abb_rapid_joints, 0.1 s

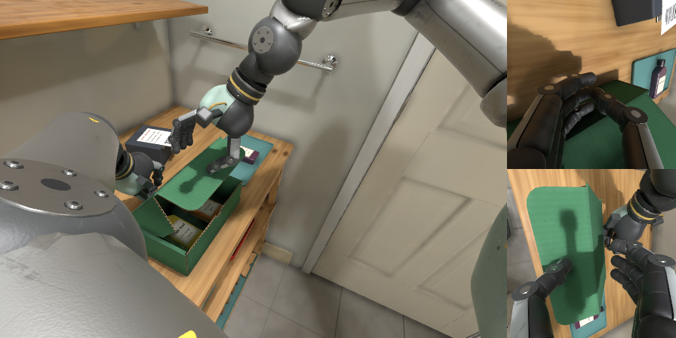R joints 118 44 -107 120 -63 -3 162, 562 -132 236, 42 23 -88, 90 3 44, 52, tips 0 -36 145, 23 34 147, 0 34 147, -23 34 147. L joints 93 -6 -129 44 -22 37 -107, 706 -139 72, 10 -55 -83, -14 -83 54, 0, tips 0 8 145, 23 -4 146, 0 -7 148, -23 -3 146. Torso joints 707. Base. Camera 327 171 522, 28 -72 -63, -88 -45 13
T_ROB_R: MoveAbsJ [117.7,44.5,-107.5,120.2,-62.6,-3.4,161.7], vmax, fine, tool0;
T_ROB_R: g_MoveTo 52.2;
T_ROB_R: Set_thumb [0.0,-35.9,144.9];
T_ROB_R: Set_index [23.0,33.7,146.7];
T_ROB_R: Set_middle [0.0,34.0,146.7];
T_ROB_R: Set_ring [-23.0,33.7,146.7];
T_ROB_L: MoveAbsJ [92.7,-6.2,-129.5,43.8,-21.6,36.9,-107.2], vmax, fine, tool0;
T_ROB_L: g_MoveTo 0.0;
T_ROB_L: Set_thumb [0.0,7.7,144.8];
T_ROB_L: Set_index [23.0,-3.6,145.9];
T_ROB_L: Set_middle [0.0,-6.7,147.6];
T_ROB_L: Set_ring [-23.0,-2.6,146.0];
Set_torso [706.7];
Set_base [0.0,0.0,0.0];

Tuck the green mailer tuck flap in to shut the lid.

T_ROB_R: MoveAbsJ [114.5,44.5,-108.4,120.3,-61.2,-5.9,161.0], vmax, fine, tool0;
T_ROB_R: Set_thumb [0.0,-36.3,144.9];
T_ROB_R: Set_index [23.0,33.2,146.6];
T_ROB_R: Set_middle [0.0,33.9,146.7];
T_ROB_R: Set_ring [-23.0,33.6,146.7];
T_ROB_L: MoveAbsJ [92.6,-6.3,-129.5,43.7,-21.6,37.0,-107.2], vmax, fine, tool0;
T_ROB_L: Set_thumb [0.0,5.6,143.7];
T_ROB_L: Set_index [23.0,-3.2,145.7];
T_ROB_L: Set_middle [0.0,-3.4,146.3];
T_ROB_L: Set_ring [-23.0,-2.1,145.8];
